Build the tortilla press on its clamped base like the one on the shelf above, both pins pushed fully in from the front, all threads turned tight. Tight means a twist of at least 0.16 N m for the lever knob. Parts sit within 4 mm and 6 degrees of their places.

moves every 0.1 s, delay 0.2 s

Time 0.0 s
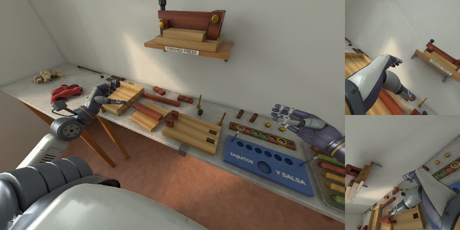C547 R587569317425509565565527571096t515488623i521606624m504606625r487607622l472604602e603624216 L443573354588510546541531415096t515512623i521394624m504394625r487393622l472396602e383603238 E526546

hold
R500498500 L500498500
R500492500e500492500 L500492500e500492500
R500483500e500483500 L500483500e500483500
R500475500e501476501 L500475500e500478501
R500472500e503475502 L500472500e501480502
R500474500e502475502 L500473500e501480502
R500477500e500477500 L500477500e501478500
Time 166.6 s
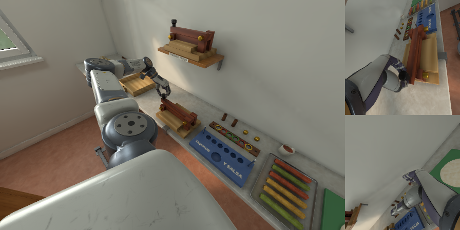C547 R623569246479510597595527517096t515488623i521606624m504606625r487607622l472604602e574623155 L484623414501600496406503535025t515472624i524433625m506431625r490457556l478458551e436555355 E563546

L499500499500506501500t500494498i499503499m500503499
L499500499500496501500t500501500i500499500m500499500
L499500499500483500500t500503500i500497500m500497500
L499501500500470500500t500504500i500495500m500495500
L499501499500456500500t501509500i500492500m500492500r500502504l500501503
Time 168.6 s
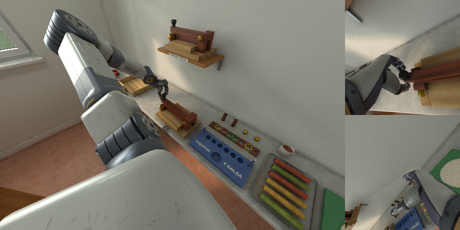C547 R623569246479509597595527517096t515488623i521606624m504606625r487607622l472604602e574623156 L484624414503600500455501411044t515483624i524424625m506423625r490460566l478461559e430523344 E563546

L500500501501485500500
L500500500500485500500
L501501500500485500500
L501500500500483500500
L501500500500469500500
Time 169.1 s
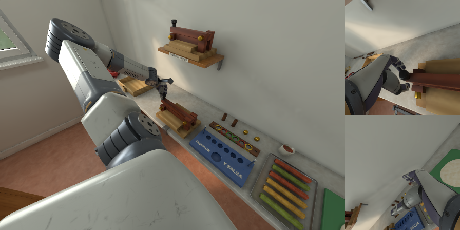C547 R623569246479509597595527517096t515488623i521606624m504606625r487607622l472604602e574623156 L484624414504600501479502402044t515483624i524424625m506423625r490460566l478461559e426529343 E563546

L501500500500454500500t500496500i500504500m500505500
L501500500500450500500t500497500i500503500m500503500
L501500500500457501500t501487498i499506499m500505498r500500499l501500499
L501501500500470501500t500496500i500504500m500505500r499500500l501500500
L501501500499482501500t500498501m500504501
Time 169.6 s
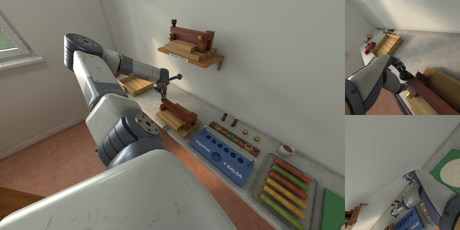C547 R623569246479509597595527517096t515488623i521606624m504606625r487607622l472604602e574623156 L484623414503600503538502408038t515479624i524427625m506427625r490460566l478461559e429536348 E563546

L500500500499495500500t500505501i500498501m500503501r500500501
L500500499500505500500t500499500i499500500m500501500
L499500499500519500500t501485496i499507498m500507497r500499498l500500499
L499500499500531500500t503471490i499515496m499513494r500500497l500500497
L499500500500544500500t503470488i499516495m499514494r500500497
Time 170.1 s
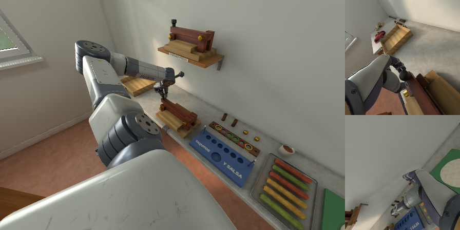C547 R623569246479509597595527517096t515488623i521606624m504606625r487607622l472604602e574623156 L484624414502600504548502413027t515473624i523430625m506432625r490460566l479461559e431540350 E563546

L499500500500552500500r500500497l501499497
L498500500500544500500t502470488i498517495m500514494r500500497
L499500500500529500500t502471489m500514495r500500497l501499498
L500500500500518500500t502473490i498515496r500500497l500500498
L500500500500515499500t501476491i498514497m500512496l500500498
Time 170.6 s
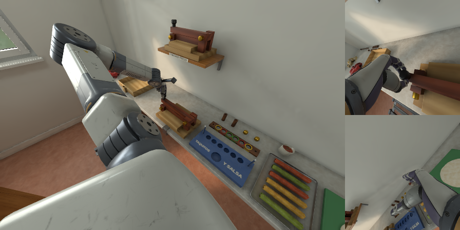C547 R623569246479509597595527517096t515488623i521606624m504606625r487607622l472604602e574623156 L484624414503600501482502402024t516471623i524431625m506433624r490460561l479460555e427529344 E563546

L500500499500515499500t501478492i498512497m500510496r500499497l500500498
L500500499500515500500t501481494i498511497m500509497l500499498e507490501
L500500499500515500500t501483495i498510497m500508497e510489503
L500500500500515500500t500485496m500507498r500499499l500499499e509491503
L499500501500515500500i499509498l500499499
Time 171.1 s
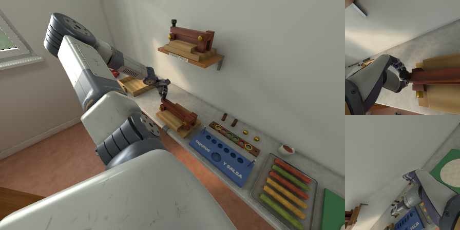C547 R623569246479509597595527517096t515488623i521606624m504606625r487607622l472604602e574623156 L484624414504600500459502409024t516471623i524431625m506433624r490459557l479459552e428525343 E563546

L499500502500515500500t501482494m500508497r499499499
L499500501500516500500t501480494i499510498r499499499
L500500500500517500500t501478493i498514497m500511497e480529494
L500500499500517500500t501477492m500512496r500499500
L501500499500517500500
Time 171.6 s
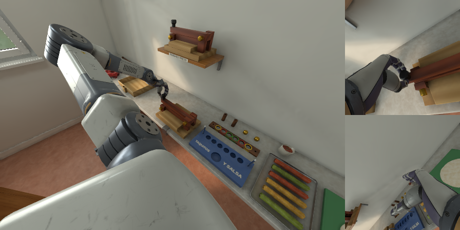C547 R623569246479509597595527517096t515488623i521606624m504606625r487607622l472604602e574623156 L484624414504600499435502424024t516471624i524431625m506433625r490458556l478458551e423533342 E563546

L501500499500517500500t500480493i498512496m499510496
L500501500500521501500t500481494i498511497m499509497
L499501501500532501500t500482495m500508497
L500501501500543500500t500483495
L500501501500552500500i499510497
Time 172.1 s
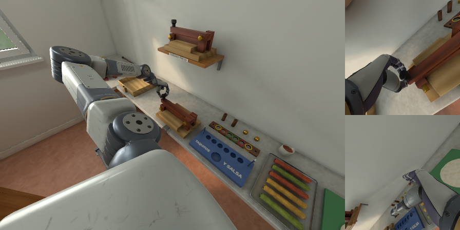C547 R623569246479509597595527517096t515488623i521606624m504606625r487607622l472604602e574623156 L484624414503600498416502446024t515472624i523431625m506434625r490457556l478458551e419542341 E563546

L500501501500557500500
L500501501500553500500i499510498
L500500501500545500500
L500500500500532500500
L499500500500520501500
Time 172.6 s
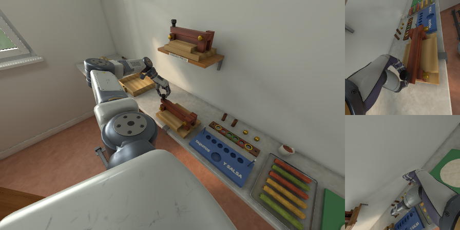C547 R623569246479509597595527517096t515488623i521606624m504606625r487607622l472604602e574623156 L484624414501600496406503535025t515472624i524431625m506433625r490457556l478458551e436555355 E563546

L499500499500509501500
hold
L500500500500501500500t500484496m500507498
hold
Lt500485496i499509498
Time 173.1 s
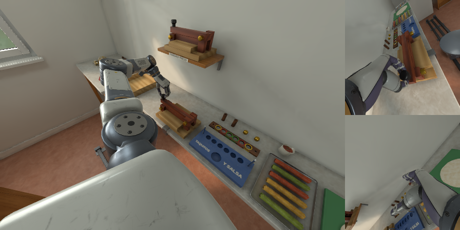C547 R623569246479509597595527517096t515488623i521606624m504606625r487607622l472604602e574623156 L484624414500600496414502551025t515472624i524432626m506433625r490457556l478458551e442557358 E563546

L500501500500498500500t500491498i499505499m500504499
L499501500500495500500t500498500i500501500m500501500
L499501500500488500500t500502500i500498500m500498500
L499501500500477500500t500503500i500496500m500496500
L499501500500463500500t501508500i500492500m500492500r500501501l500501501
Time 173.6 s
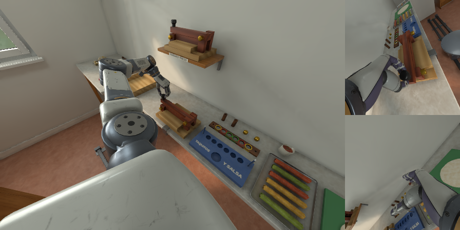C547 R623569246479509597595527517096t515488623i521606624m504606625r487607622l472604602e574623156 L484624415500600496411502545028t515474624i524431626m507432625r490457556l478458551e440556357 E563546

L499500499500451500500t501509500m500492500r500500503
L499499498500445500500t500506500i500497500m500495500r500501504l501502505
L499499498500446500500r500502507l501501503e468471470
L500499498501449500500l501501506
L501500499501461500500r500501505
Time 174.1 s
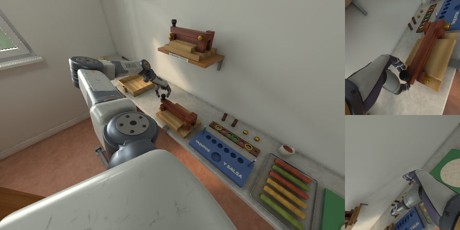C547 R623569246479509597595527517096t515488623i521606624m504606625r487607622l472604602e574623156 L484624414502600497405501469045t515483624i524423626m507424625r490459561l478460555e422548345 E563546

L502499500501474499500r500500502l500501504
L501500501500481499500r500500501
L500500500500483500500l500500501e508479501
L500500500500483500500
L500499500500483500500e516475504
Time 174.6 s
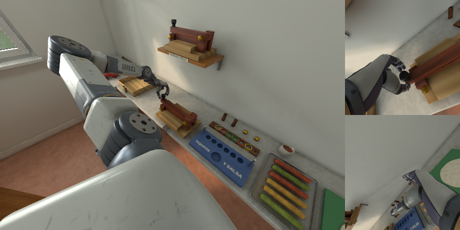C547 R623569246479509597595527517096t515488623i521606624m504606625r487607622l472604602e574623156 L484624414504600499429502430045t515483624i524424626m507424625r490460566l478461560e421536342 E563546

L500500500500483500500e523470506
L501500499500484500500e524474507
L501501499500486499500e519480505
L501501499500487499500
L500500500500487500500e492508498
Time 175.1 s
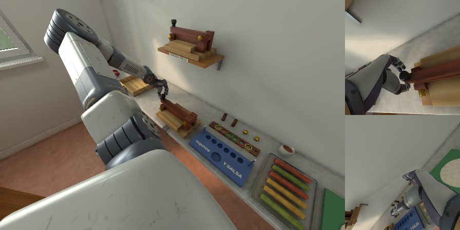C547 R623569246480509597595527517096t515488623i521606624m504606625r487607622l472604602e574623156 L484624414503600500450502413045t515483624i524424626m507424625r490460566l478461560e430523344 E563546

L500499501500487500500
L499500501500487500500
L500500500500487500500
L501501500500487500500
L501500500500488500500
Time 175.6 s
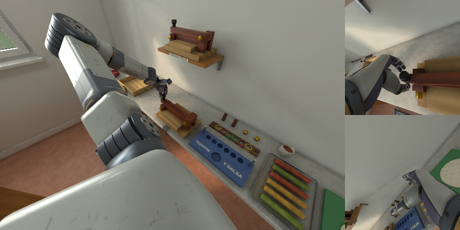C547 R623569246479509597595527517096t515488623i521606624m504606625r487607622l472604602e574623156 L484624414504600501472502404045t515483624i524424626m507424625r490460566l478461560e428526343 E563546

L500500500500486500500
L500500500500471500500
L501500500500455500500t500495500i500506500m500505500e510520515
L502500500500450500500t500488500m500511500
L502501500500457501500i500507500m500505500
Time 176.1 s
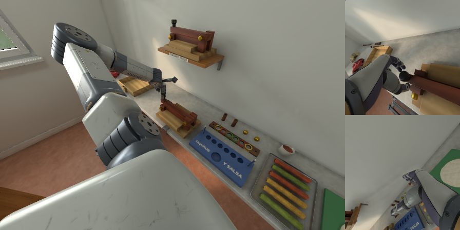C547 R623569246479509597595527517096t515488623i521606624m504606625r487607622l472604602e574623156 L484624414504600503515502401042t515482624i524425626m507425625r490460566l478461560e429532346 E563546

L501501500500470501500t500496500i500507500m500506500
L500500500499482500500t501497499i499503499m500504499
L499500499499495500500t502486496i499507498m499510497r500500498l501500498
L499500499500505500500t503475491i498510496m499513494r500500497
L500500500500519500500t503477492r500500497l501500497
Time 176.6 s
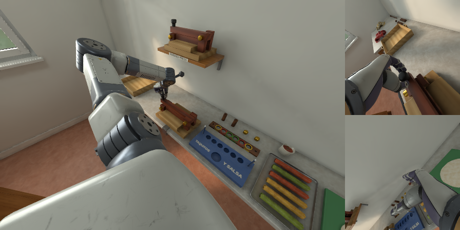C547 R623568246479509597595527517096t515488623i521606624m504606625r487607622l472604602e574623156 L484623414502600504557502418027t514475624i523433625m507432626r490460566l478461560e433540352 E563546

L499500500500531500500t502477493i499510497m500514495r500500497
L499500500500544500500t501477493i499511497r500500497l501500497
L498500499500552500500r500500497
L498500500500542500500t500478493i499510497m499513495r500500497l500500498
L499500500501525500500t500480494i499509498m499512496r500499497l500500498
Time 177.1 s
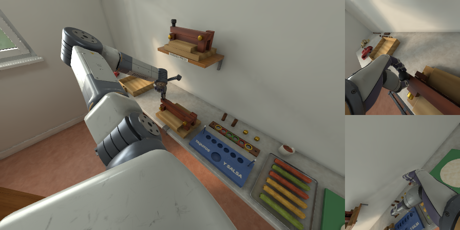C547 R623568246479509597595527517096t515488623i521606624m504606625r487607622l472604602e574623156 L484624414503600502504502400024t516473624i524435625m507433625r490460560l479461555e429530346 E563546

L500500501500513500500t499481494i499508498m499511496l500499498
L500500500500511500500t499482495i499507498
L499500500500510500500t499483495m500510496r499499499l500499499
L499500500500510500500t499484496i499506499l500499499
L499500500500509500500t499485496r500499499
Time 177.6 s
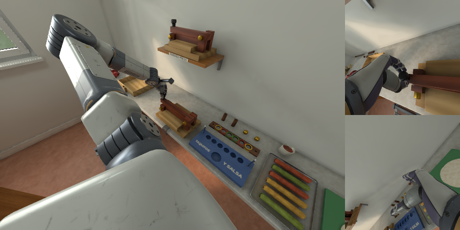C547 R623569246479509597595527517096t515488623i521606624m504606625r487607622l472604602e574623156 L484624414504600501473502404025t516473624i524435625m506433625r490459557l479460552e429525344 E563546

L500500500500510500500t498485496m500509497r500499499l500499499
L500501500500510499500r500499499e508492502
L500501500500510500500t498486496i499505498r500499499e509492503
L500501499499510500500m500508497e510492503
L500501500499510500500t499487497e510492503
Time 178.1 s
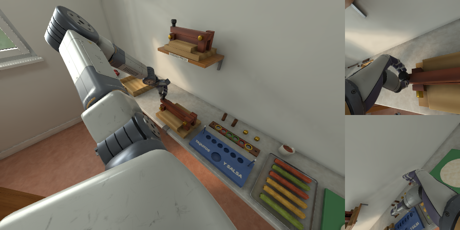C547 R623569246479509597595527517096t515488623i521606624m504606625r487607622l472604602e574623156 L484624414504600500457502410025t515474624i524435625m506433625r490458556l478458551e432521344 E563546

L498499503501509500500t499485496m500510497
L498500502501510500500t500482495i499507499m500511496
L500500501500510500500
L500500499500511500500t499482495
L500501499500511500500t499483495i499506498m500510496
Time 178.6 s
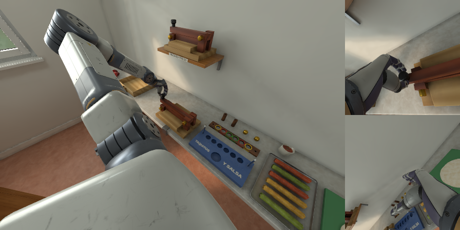C547 R623569246479509597595527517096t515488623i521606624m504606625r487607622l472604602e574623156 L483624414504600500443502418025t515473624i523435625m506432625r490457556l478458551e427527343 E563546

L501500500500511500500t499485496i500505498
L501500500500511500500t499486496e492515498
L500501500500510500500m500509497
L499500500500510500500t499485496m500510497
L499500500500510500500t499484496i499505499
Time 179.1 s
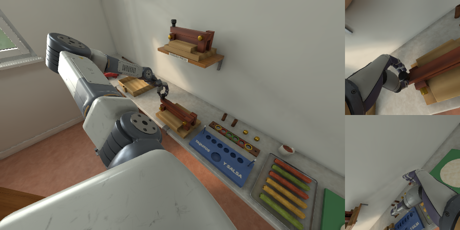C547 R623569246479509597595527517096t515488623i521606624m504606625r487607622l472604602e574623156 L484624414504600499429502429025t515474624i524435625m506432625r490457556l478458551e421536341 E563546

L500500501500510500500m499511496
L500500501500512500500
L499501501500524501500m500510496
L499501501500537501500t499485496
L500501501500548500500t499486496i499505499
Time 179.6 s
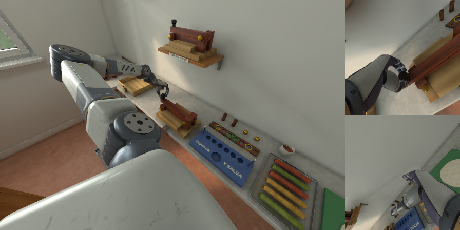C547 R623569246479509597595527517096t515488623i521606624m504606625r487607622l472604602e574623156 L484624414503600498415502447025t515473624i524435625m506432626r490457556l478458551e419544342 E563546

L501501502500556500500i499504499
L501501502500556500500t499487497m499509497
L501500502500549500500
L501500501500538500500
L500500500500524500500
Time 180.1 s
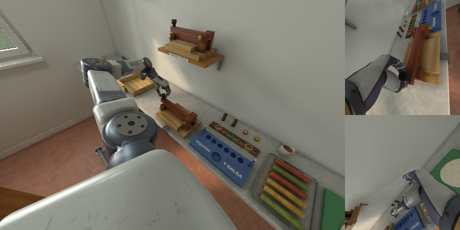C547 R623569246479509597595527517096t515488623i521606624m504606625r487607622l472604602e574623156 L484624414501600496405502531025t515474624i524435625m506432625r490457556l478458551e434555354 E563546

Lt500492498i500502499m500505498
L499500499500500501500t500499500i500501500m500501500
L499501499500488501500t500502500i500498500m500498500
L499501500500475500500t500504500i500496500m500496500
L499501499500462500500t500508500i500490500m500492500r500501502l500501501
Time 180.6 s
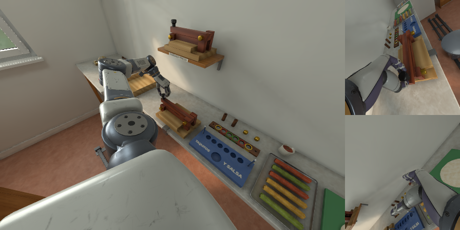C547 R623569246479509597595527517096t515488623i521606624m504606625r487607622l472604602e574623156 L484624414500600496411502545028t514475624i524434625m506431626r490457556l478458551e439556357 E563546

L499500499500451500500i500491500m500493500r500501504l500501503
L499499498500446500500t501504500m500496499
L499499499500446500500i500499500r500501506l501501506
L501499499501451499500e483466480
L502499500501462499500r500500503l500500503
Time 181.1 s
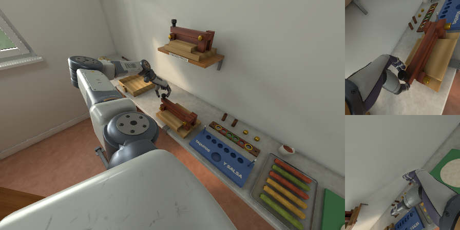C547 R623569246479509597595527517096t515488623i521606624m504606625r487607622l472604602e574623156 L483624414502600497405501468044t515482624i524424625m506423625r490459561l478460555e422548344 E563546

L501499499501473499500r500500502l500500502
L501500500500479500500r500500502
L500500500500481500500e512474502
L500500500500481500500e517472504
L500500500500481500500e524467506
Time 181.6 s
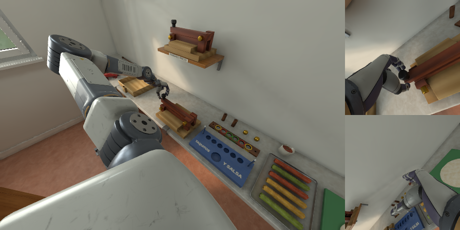C547 R623569246479509597595527517096t515488623i521606624m504606625r487607622l472604602e574623156 L484624414503600499430502429044t515483624i524424625m506423625r490459565l478460559e422536342 E563546

L500500500500483500500e531466509
L501500499500486499500
L502501498499488499500
L501501499499488499500
L499500501500487500500
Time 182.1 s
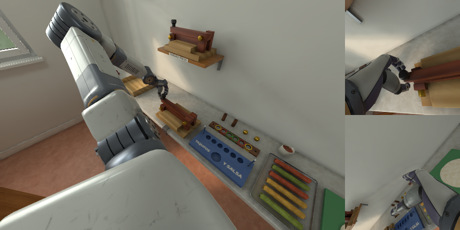C547 R623569246479509597595527517096t515488623i521606624m504606625r487607622l472604602e574623156 L484624413504600500453502412044t515483624i524424625m506423625r490459565l478460559e434520345 E563546

L498500501500487500500
L500500501500488500500
L501501500500488500500
L501500500500489501500
L500500500500487500500
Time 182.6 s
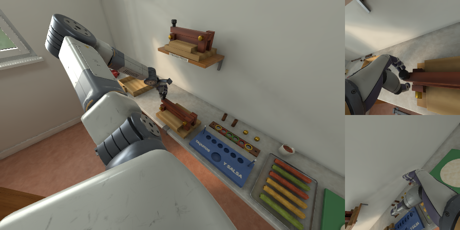C547 R623569246479509597595527517096t515488623i521606624m504606625r487607622l472604602e574623156 L484624414504600501473502404044t515483624i524424625m506423625r490459565l478460559e428527344 E563546

L500500500500474500500
L501501500500457500500t500496500i500503500m500503500
L502500500500452500500t500489500i500511500m500511500
L502500500500456501500t500495500i500505500m501505500
L501500500500468501500t501490498i499504499m500503499r500500499l501500499
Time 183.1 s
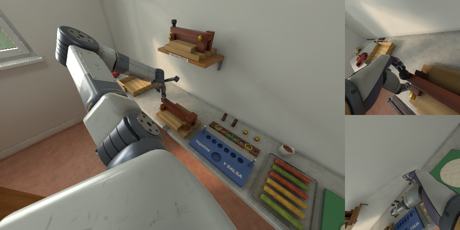C547 R623569246479509597595527517096t515488623i521606624m504606625r487607622l472604602e574623156 L484624414504600502517502401040t515480624i524426625m506425625r490459565l478460559e428532346 E563546

L500500499500480501500t502480494i499507498m500506497r500500497l500500498
L499500499500494500500t503469488i498513496m499513495l501500497
L499500500500505500500t503472489i498513496r500500497
L499500500500518500500t503470488i498518495m500518494r500500497l501499498
L499500500500530501500l500500498
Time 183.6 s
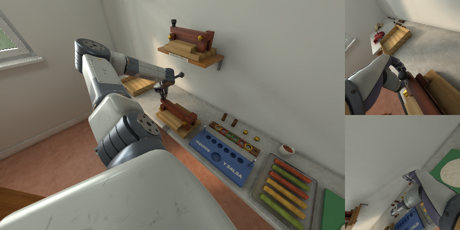C547 R623569246479509597595527517096t515488623i521606624m504606625r487607622l472604602e574623156 L484624414502600504552502415024t515470623i523432625m506430624r490459563l479460557e432540351 E563546

L499500500500542500500r500500497l500500498
L499501500499551500500t502473490i498515496m499514495l500500498
L499500500500543500500t501476492i498512497m499512496r499499497l500499498
L499501500500528500500t501480493i498510497m500510497l500499498
L500501500500516499500t500483494i498509497m500509497l500499498
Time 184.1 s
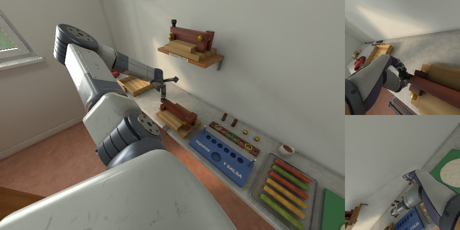C547 R623569246479509597595527517096t515488623i521606624m504606625r487607622l472604602e574623156 L484624414503600501487502401024t516471624i524433625m506431625r490459558l479460553e428529344 E563546

L500501500500512499500t500485495m500508497r500499499
L500501500500512500500i499508498
L500501500500512500500t500481494i499510497m500509497r500499499
L500501500499512500500t500478493i499512497m500511496r500499499
L500501500500512500500t501477492m500512496
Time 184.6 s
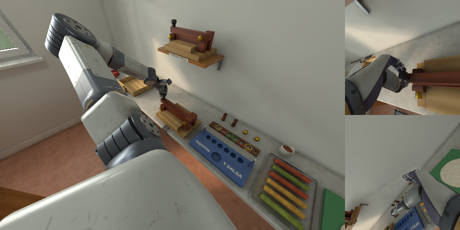C547 R623569246479509597595527517096t515488623i521606624m504606625r487607622l472604602e574623156 L484624414504600501463502407024t516471623i523433625m506431625r490458556l478459551e430524344 E563546

L499500501501511500500e507494502
L499500501501511500500e485514496
L499500501500514500500t500478492m500511496
L499501500499518500500
L500501500499520500500t500479493i498511497m500510496e477534494
